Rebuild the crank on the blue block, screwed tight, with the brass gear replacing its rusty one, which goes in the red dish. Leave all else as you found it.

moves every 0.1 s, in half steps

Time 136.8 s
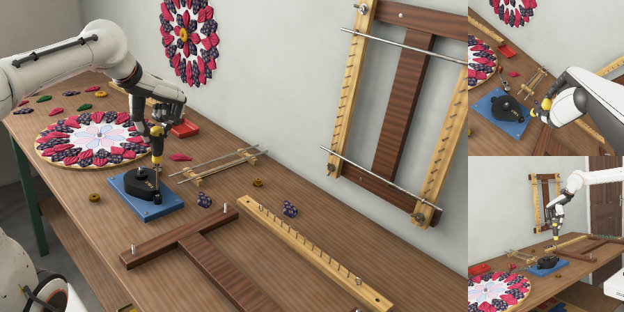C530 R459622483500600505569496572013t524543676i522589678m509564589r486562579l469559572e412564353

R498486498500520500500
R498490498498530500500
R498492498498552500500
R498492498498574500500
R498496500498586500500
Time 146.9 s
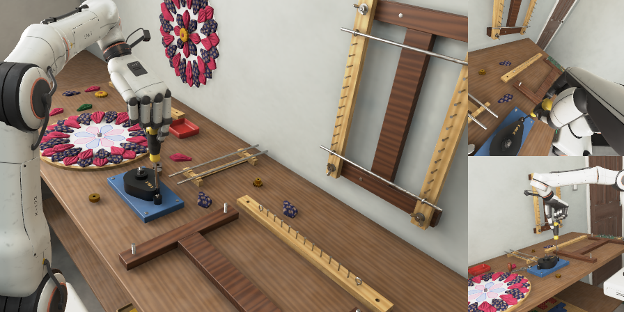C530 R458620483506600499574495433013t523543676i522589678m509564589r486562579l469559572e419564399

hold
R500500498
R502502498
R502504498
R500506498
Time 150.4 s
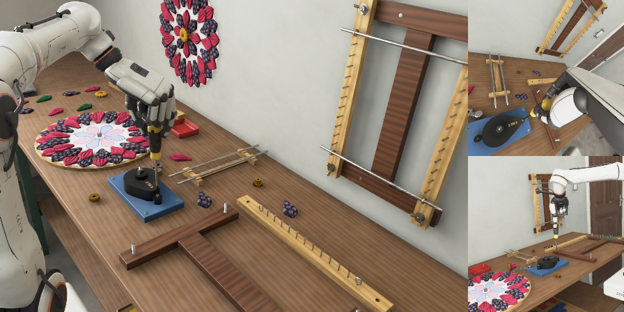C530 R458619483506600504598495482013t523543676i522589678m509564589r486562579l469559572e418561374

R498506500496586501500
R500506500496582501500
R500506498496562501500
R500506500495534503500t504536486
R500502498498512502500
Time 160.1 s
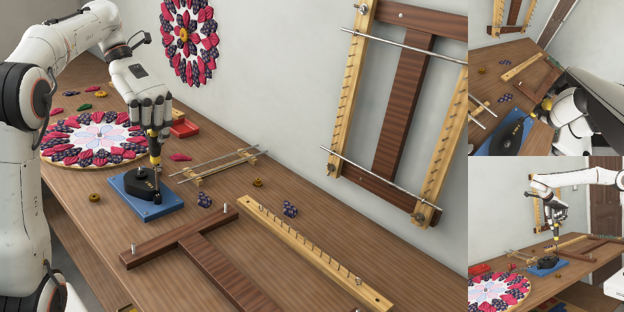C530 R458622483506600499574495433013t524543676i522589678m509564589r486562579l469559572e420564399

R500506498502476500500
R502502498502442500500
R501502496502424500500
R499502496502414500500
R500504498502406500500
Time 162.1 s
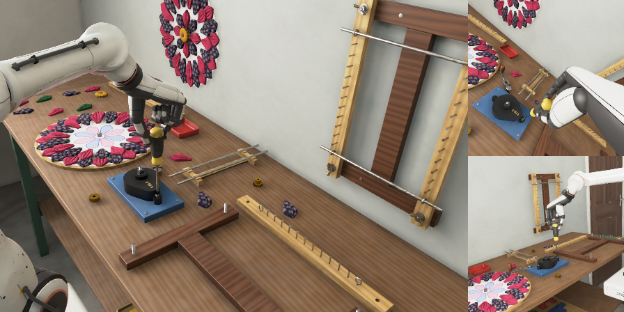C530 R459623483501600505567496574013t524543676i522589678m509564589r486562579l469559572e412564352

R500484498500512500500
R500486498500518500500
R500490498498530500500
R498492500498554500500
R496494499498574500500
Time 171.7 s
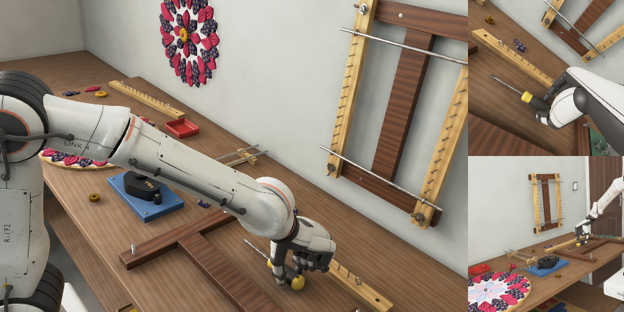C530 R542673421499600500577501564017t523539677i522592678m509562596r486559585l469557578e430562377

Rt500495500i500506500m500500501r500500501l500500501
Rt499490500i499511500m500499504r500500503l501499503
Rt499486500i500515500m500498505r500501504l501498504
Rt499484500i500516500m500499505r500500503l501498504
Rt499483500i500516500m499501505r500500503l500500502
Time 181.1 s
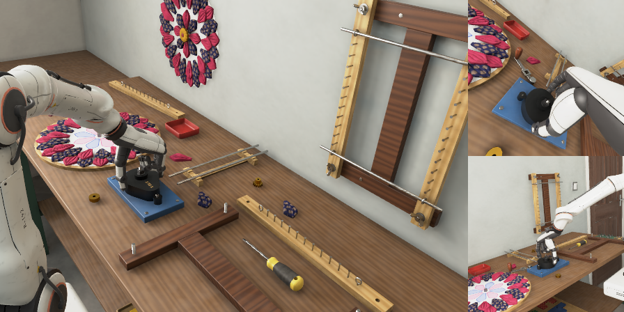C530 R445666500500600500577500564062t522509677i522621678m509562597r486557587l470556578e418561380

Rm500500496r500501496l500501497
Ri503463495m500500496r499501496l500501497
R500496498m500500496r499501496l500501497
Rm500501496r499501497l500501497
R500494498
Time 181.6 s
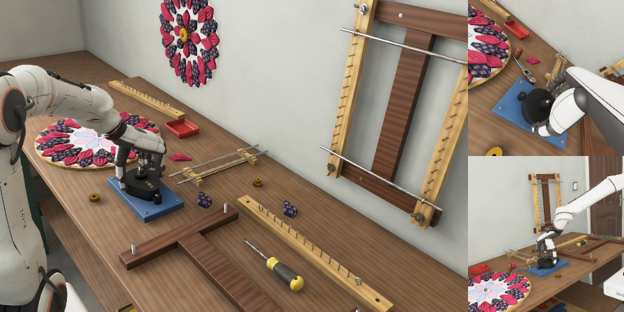C530 R444666500500600500577501564062t521509677i522621678m509563591r486559581l469558573e418561380

R500490498m500502498r500502498l500501499
R502488498
R502488498
R500488498
R500490498
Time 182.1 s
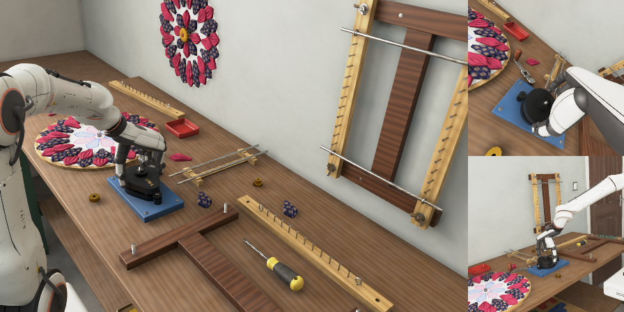C530 R445664500500600500577500564063t522509677i522621678m509564589r486560580l469559572e418561379

hold
hold
R500496498
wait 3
R500484498
R500470498
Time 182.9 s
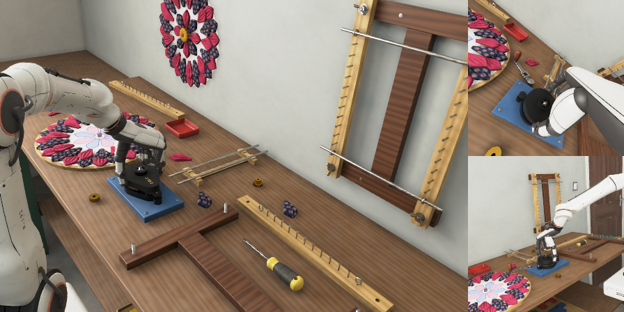C530 R445662500500600500577500564063t522509677i522621678m509564589r486560580l469559572e418561379

R500460498
R501458496
R497452493500502500500
R494450487500508500500
R486466474498516500500
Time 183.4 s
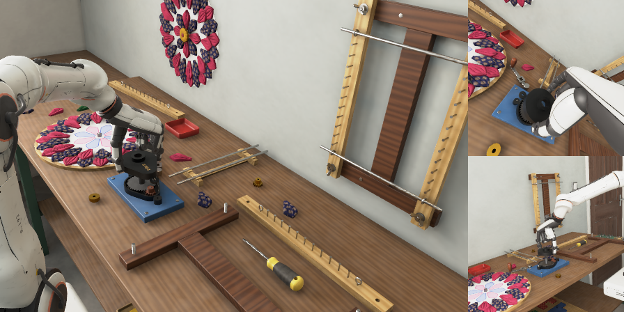C530 R444651499500600500579500562063t522509677i522621678m509564589r486560580l469559572e418561374

R478486460498524500500
R472494455500528500500
R471496453500530500500
R471502453498530502500
R473506453496530501500
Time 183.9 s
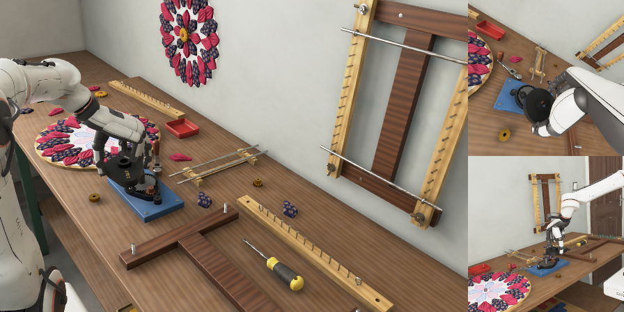C530 R436649488500600501592500539063t522509677i522621678m509564589r486560580l469559572e419561369

R474518456496528501500
R476528460498526502500
R478534460498524500500
R476536460496524499500
R475534462496524501500
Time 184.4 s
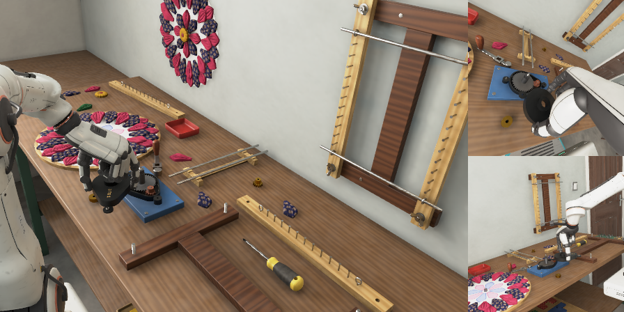C530 R429657476500600501599500513063t522509677i522621678m509564589r486560580l469559572e419561370

R477534462498524502500
R483540467498520502500
R488546474498514502500
R494548487498508502500
R499546496
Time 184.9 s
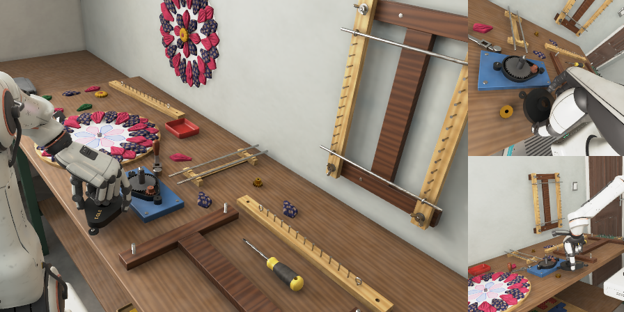C530 R425668470500600500600500500063t522509677i522621678m509564589r486560580l469559572e418561374

R500540498
R502526498500500500500
R502512498
R500504498
hold
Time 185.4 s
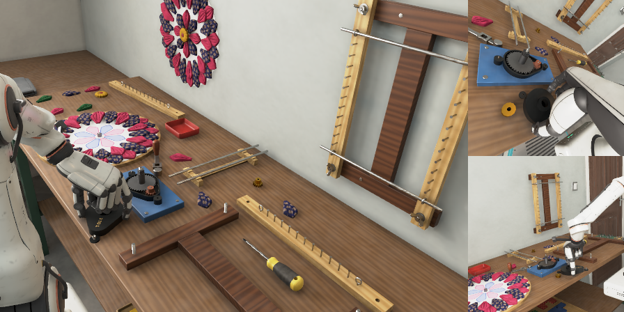C530 R425675470500600500600500499063t522509677i521621678m509564589r486560580l469559572e417561378

hold
R503504496t501518499i501481499
Rt499500500i500500501
Rt500499500i500501500
Ri500502500
Rt501500500i500503499
Rt500499500i500504500
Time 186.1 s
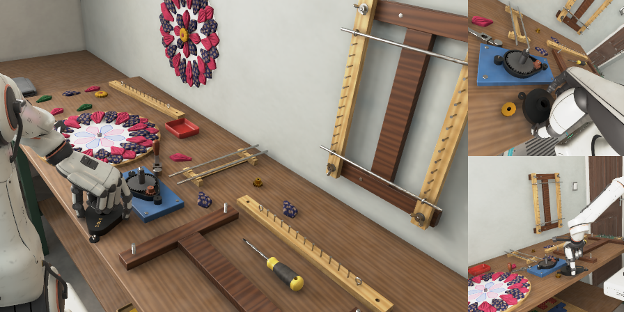C530 R425675470501600500600499499067t522505677i521622678m509564589r486560580l469559572e417561378

R502502498t500493500i500513500m500498506r500500504l501498504
Rt500490500i500517500m500499508r500498505l500498504
Rt500494500i500515499m500500508r500496506l501497505
Rt500499500i501509499m500500508r500498507l501499506
Rt500502500m500499507r500500506l501499505
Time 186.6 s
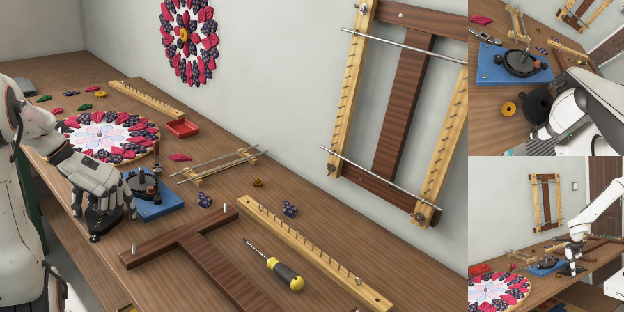C530 R425675470500600500600500499085t521496677i521641677m509563600r486557588l469556579e417561378

Ri500498500m500499505r500501505l501500505
R500492498i499494501r500500503
R500482498i499494501r500500502l500500502
R500474498
R500470498m500500501r500500501
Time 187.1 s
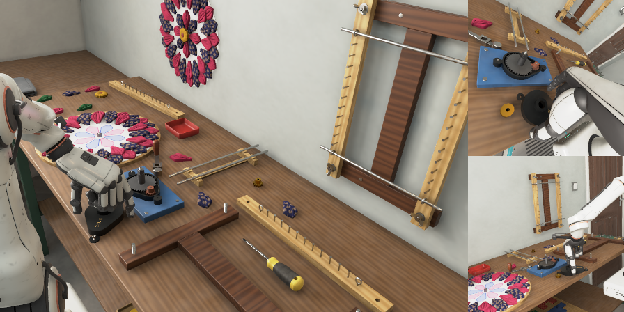C530 R425671470500600500600500499080t521498677i521636678m509562605r486557593l470555584e418561376

R502476498
R502488498
hold
hold
hold
hold
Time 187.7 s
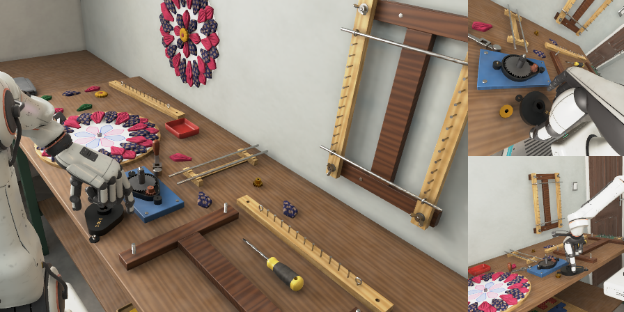C530 R425669470500600500600500499080t521498677i521636678m509562606r486557594l469555584e418561375

R502488500t500505500i500496500
R504476501500498500500t500511500i500490500
R509474505500492500500t500512500i500490500
R517482511502488500500t500511500i500490500
R520486515502486500500t500511500i500490500
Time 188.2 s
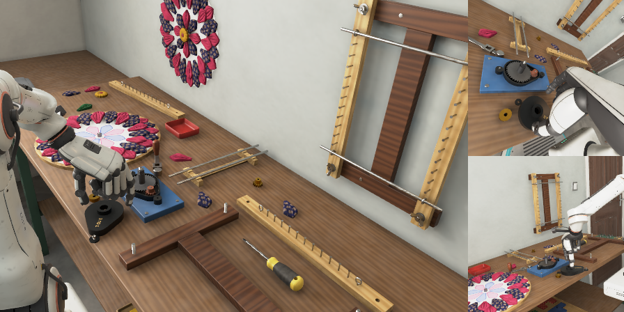C530 R427664472499600500600501506058t521513677i521622678m509562606r486557594l469555584e419561372

R522488515500484500500t500510500i500490500
R524490516500484500500t500510500i500490500
R526490516502482500500t500509500i500489500
R526490516502482500500t500509500i500488500
R524488518502482498500t500509500i500487500
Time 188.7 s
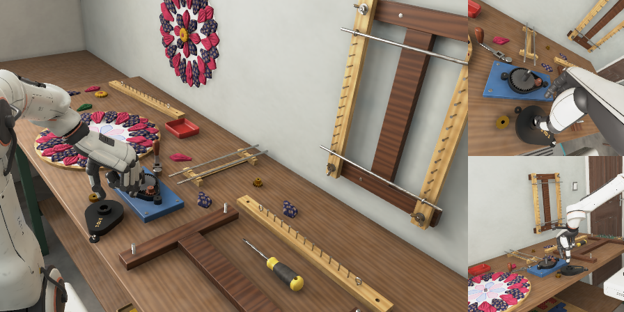C530 R434662477499600499598501522033t521528677i521604679m509562606r486557594l470555584e419561369

R524488518502484498500t500510500i500486500
R524490516502484498500t500510500i501488500
R524492516502484500500t500511500
R524494518500482500500t500504499i500493498m500500499
R526494518502482498500t501514496i502483495m500500496r500500497l501501497
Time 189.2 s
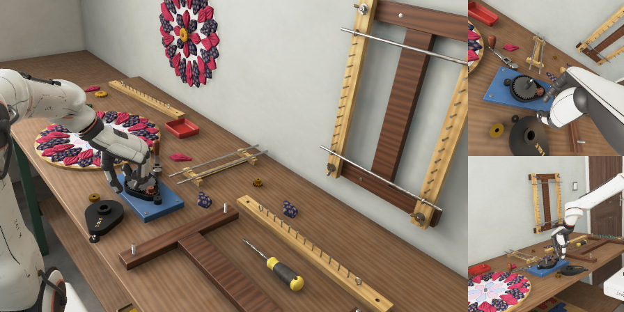C530 R439660481499600499593501536013t522542677i522589678m509562605r486557594l470555584e419561368

R526496516502484498500t500502500i500501500m499500500r499500500l501500500
R524498516502484500500t500507499i500495499m499500499r500500499l500500499
R524500518502482500500t501514496i502488496m500500496r500501496l500501497
R524498516502482498500t500497501i499506501m500500501r500500501l500500501
R524498516502484498500
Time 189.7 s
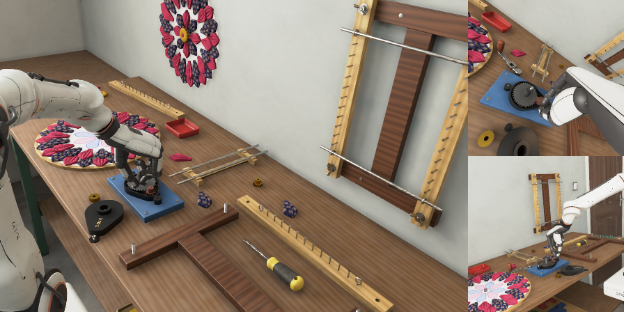C530 R446660487500600499585501553000t522550675i523581676m509562603r486557592l470556583e418561368

R524498516502484500500
R524498516502484500500i499504501m500500501
R520498513502486498500
R517500511502490498500
R511500506502494500500
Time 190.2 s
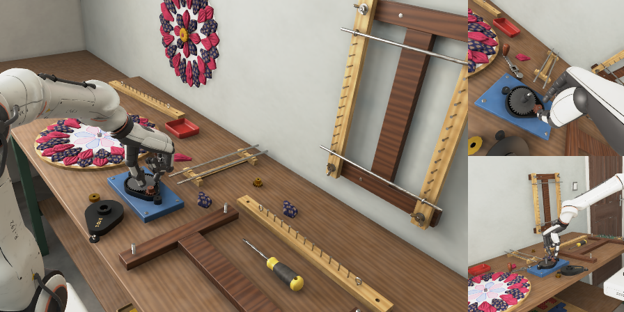C530 R452660491500600499578501563010t522544677i522588678m509562606r486557594l470556584e417561369

hold
hold
hold
R500514500i500501500m499500500
R502528500
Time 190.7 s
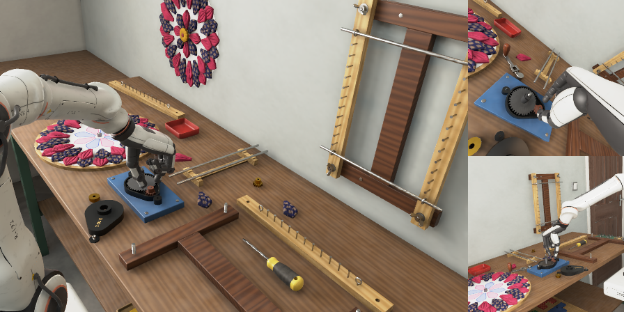C530 R452662491499600500577501564010t522544677i522588678m508562606r486557594l470556584e417561370

R502532500
R502524500i500501500
R500514498500498500500
Ri500501500
Rt499500500i500502501
Rm499499500
Rt499502500i500501501
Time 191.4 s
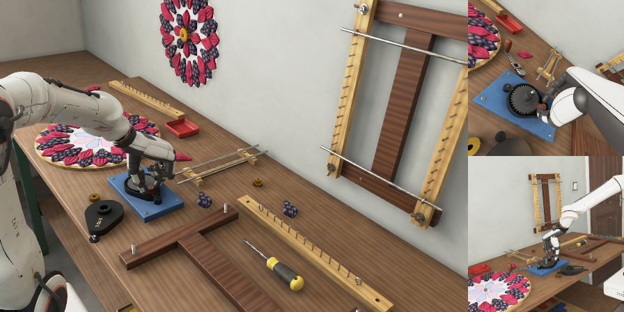C530 R452666491500600500577500564009t521544676i523587678m508562606r486557594l470556584e418561372

Rt500504500i500497500
Rt500505500m500500499
Rt500499500i500497500m501500500
Ri500497501
Ri499497501m501500500
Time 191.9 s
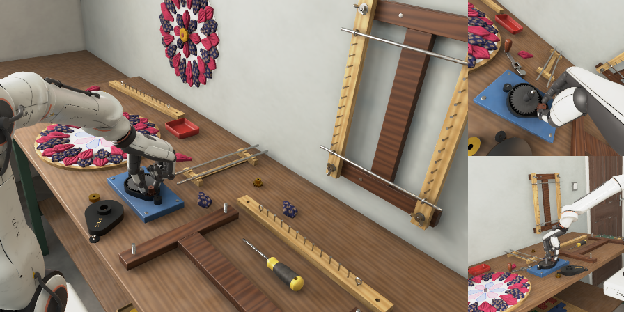C530 R452666491499600500577501564006t521546676i523583679m508562606r486557594l470556584e418561372

Rt500499500i500495500
Rt500501500i500497499
Rt501506499i501493498m500500498r500500499l501500499
Rt501512497i502488496m500499495r500500496l501500496
Rt501516496i502485495
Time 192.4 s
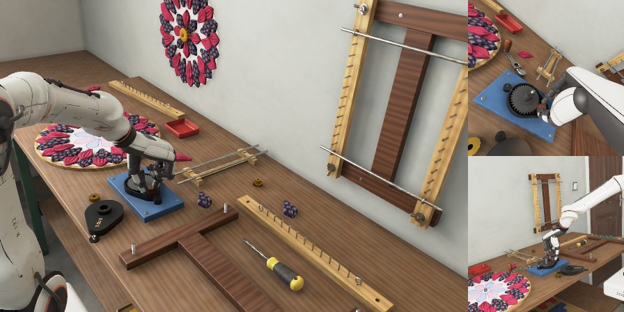C530 R452666491499600499577501564004t521546676i523580678m509561603r486557592l470556583e418561372

Rm500500495r500500496l501501496
Rt501513497i502487496m500500495r500500496l501501496
Rt501514496i502486495r500501496
R500498498t501515496i503485495m500500496r500501496l500501497
R500488498m500500496r500501496l500501497
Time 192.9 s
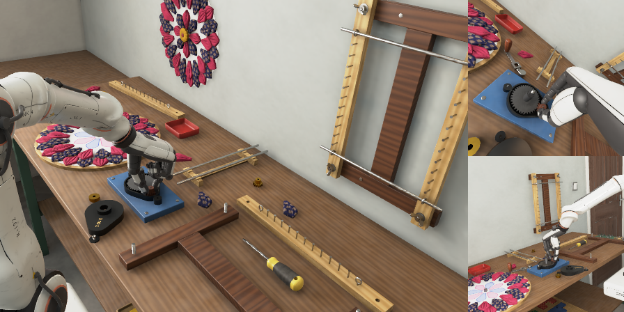C530 R452666491499600499577501564003t521547676i523580678m509562595r486558585l470557576e418561372

R500474498t501513496i502487495m500500496r500501496l500501497
R500460498t500508498i500492497m500500496r500501496l500501497
R500452498t500506498i500493498m500501497r499502498l500501498
R500446500t500508498i501492498r499502498l500501499
R500442500t501510498i502490497m500502498r499502499
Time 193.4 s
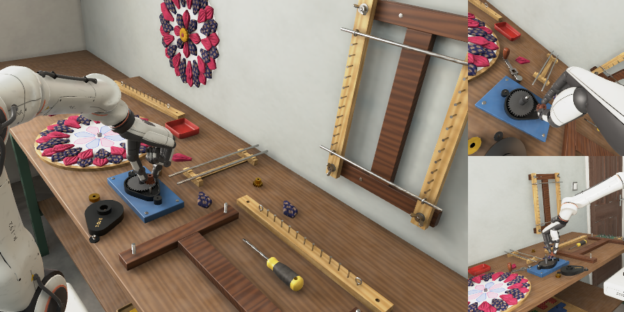C530 R452655491500600500577500564004t521547676i523581679m509563590r486560580l469559573e417561368

R500442498t501512497i502488496
R500448498t501513496i502487495r500501499
R502470498t501514496i502485495
R502488500t501515496
hold
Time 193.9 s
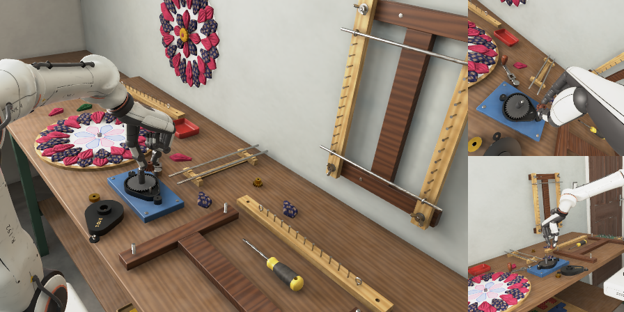C530 R452646491500600500577501564004t521547676i523580679m509564589r486561580l469559572e417561366

hold
hold
hold
B500504500
B500513500
B500527500
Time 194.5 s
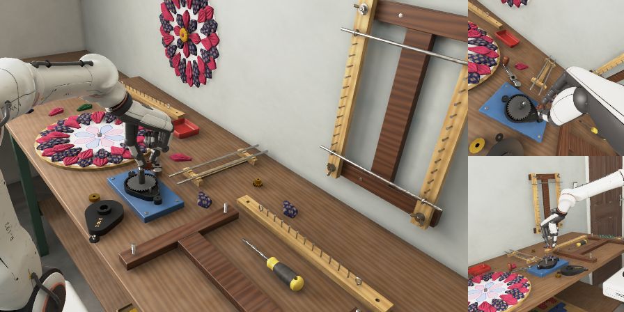C530 R450646494499600500577501564004t521548676i523580679m509564589r486561580l469559572e415561367

B500540500
B500551500
Rt501512496i502487495 B501557500
Rt501507498i502491497m500500499l500500499 B501561500
Rt501506498i501493498 B500560500
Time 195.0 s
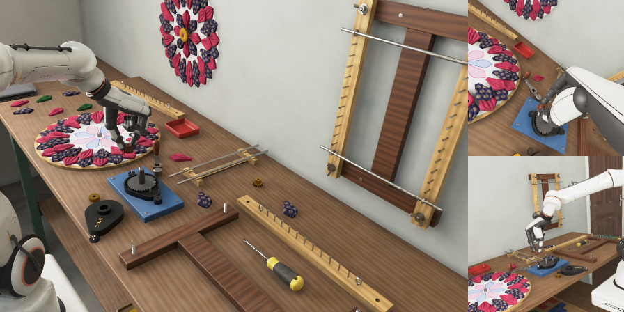C530 R433646514499600500577501564004t521547676i523580678m509564589r486561579l469559572e398561388

Rm500500501l501500500 B500556500
Rr500500501l501500501 B500548500
R503498496 B500538500
B500526499
B500512499
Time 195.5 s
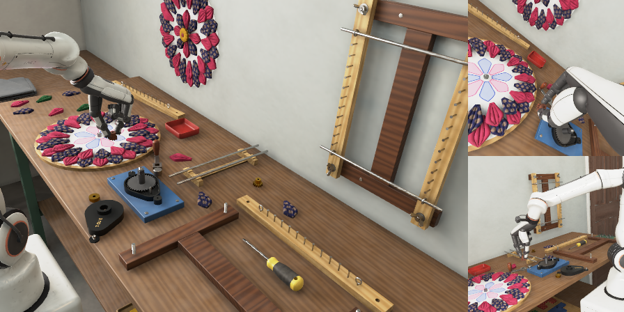C530 R417646533500600499577501564005t521547676i523581679m509564590r486561580l469559573e382561406

hold
hold
hold
hold
hold
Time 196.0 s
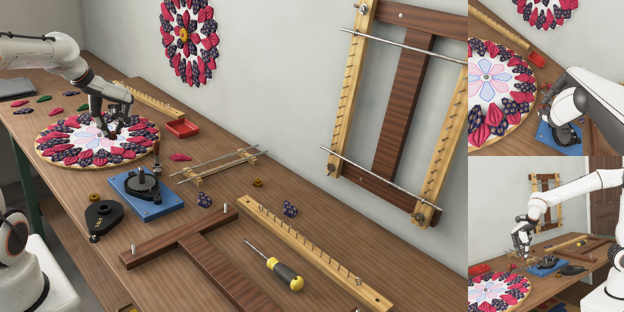C530 R417646532499600499577501564005t521547676i523581679m509564590r486561580l469559573e382561407

hold
R513504518500494500500
R527508538500488500500
R533512548500486500500t500508498i501492497
R533510548502486500500t500509498i502490497
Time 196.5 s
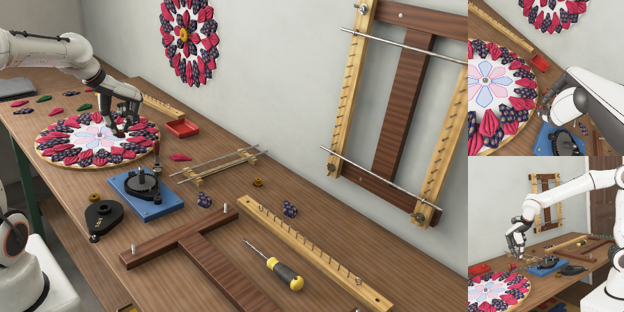C530 R422648541499600499571502570005t521547676i523581678m509564590r486561580l469559573e382561414

R533510549502486500500t500511497i502489496m500500499r500500499
R533510549502486498500t501512497i502488496
R533510549502486498500t501514496i502486495
R531510547504486501500t501515496i502485495
R533510548504486501500
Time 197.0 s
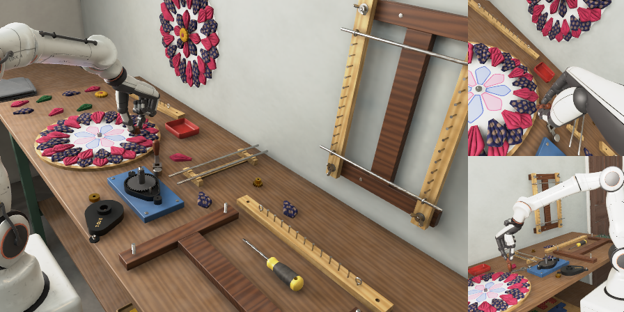C530 R431652554499600498561502579004t520547676i523580678m509564589r486561580l469559573e386562428

R533510548502486498500
R533510548502486498500r499501499
R531510547504486499500
R531508547504486501500
R531508547502486500500
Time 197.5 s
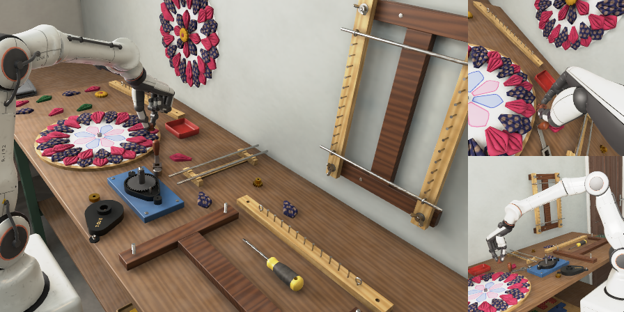C530 R439655568499600498550502587004t520547676i523580678m509564589r485561580l469559573e392565442

R533510548502486498500
R531510547504486499500
R531508547504486501500
R533508548502486500500
R531510547502486500500
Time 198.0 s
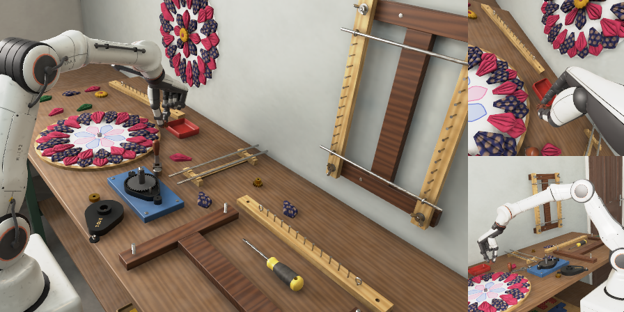C530 R448658582499600498538502593004t520547676i523580678m509564589r485561580l469559573e400572455

R531510547502486498500
R531508547504486499500
R531508547504486501500
R531510547502486500500
R531510547502486500500
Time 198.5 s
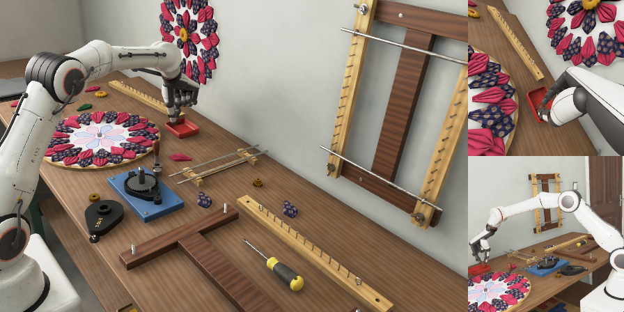C530 R456662595500600498525502597004t520547676i523580678m509564589r485561580l469559573e408583469

R530508543502486500500
R525506536504488501500
R513502522
R505498507
R502494500502500498500t502515496
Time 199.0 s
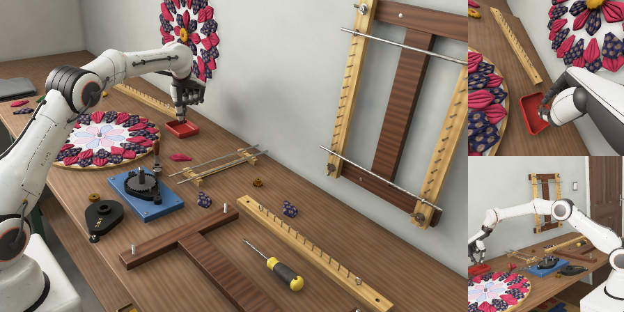C530 R461664602499600499518501598004t520547676i523580678m509564589r485561580l469559573e414592477

hold
hold
R499498496
hold
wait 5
R499496496
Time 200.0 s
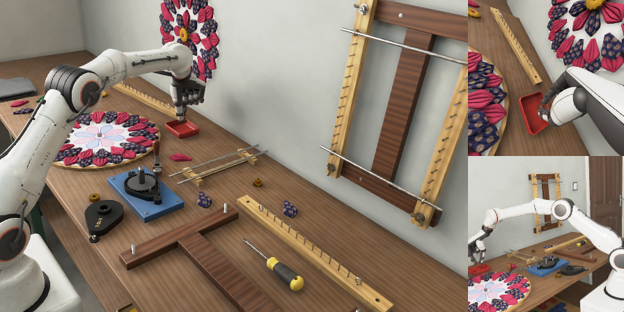C530 R461664602500600499518501598004t521548676i523580678m509564589r485561580l469559573e413592476

hold
hold
hold
R498510498
R499524496
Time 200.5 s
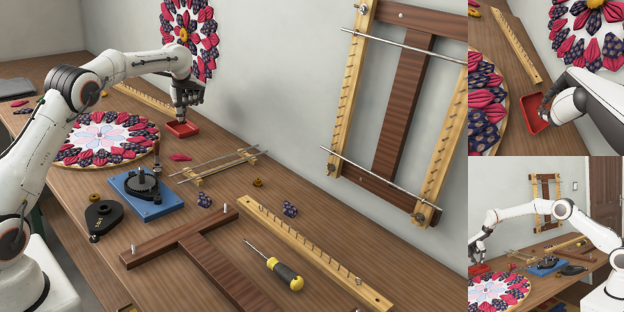C530 R461665602500600499518501598004t521548676i523580678m509564589r485561580l469559573e413592476

R499530496
R500524498
R500522498
R500520498
R500512498t502510497i502490497l500500499
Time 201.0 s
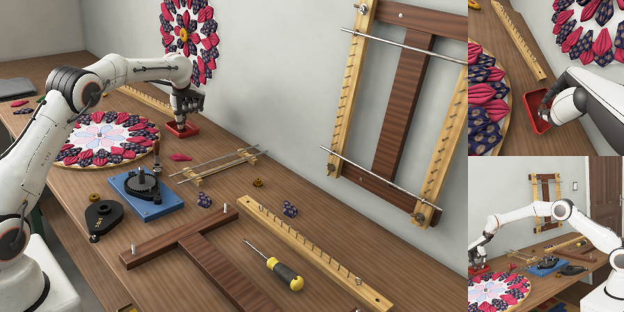C530 R461672602500600499518501598004t521548676i523580678m509564589r485561580l469559573e414593477

Rt502507498i501494498
Rl501500500
Rt501507498m500500501r500500501l501500501
Rt501505499i501495499
Rt500502500i500498500m500499500r500500499
Rt500499500i500501500m500500499r500500499l500500499
